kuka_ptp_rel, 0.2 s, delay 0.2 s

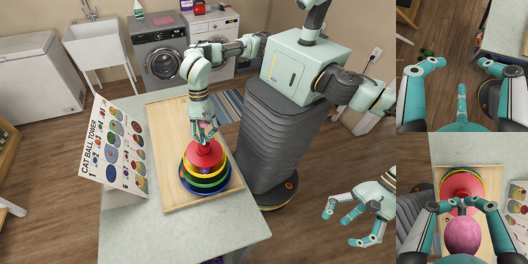R joints 98 1 -73 65 -124 111 -107, 563 102 238, 8 29 -95, 73 -67 -14, 8, tips 0 -11 146, 11 6 146, -11 6 146. L joints 87 106 -76 125 -118 78 -59, 373 521 178, 57 2 -82, 45 -85 28, 69, tips 0 43 146, 37 -21 146, -37 -21 146. Torso joints 355. Camera 770 490 759, -29 -60 -74, -87 48 -5

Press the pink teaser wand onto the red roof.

R: PTP_REL {A1 -0.14, A2 -0.14, A3 -0.08, A4 -0.11, A5 -0.01, A6 -0.17, A7 0.07}
R: GRIP(9.8)
L: PTP_REL {A1 -0.03, A2 -0.10, A3 -0.04, A4 -0.14, A5 0.00, A6 -0.03, A7 -0.03}
L: GRIP(69.1)
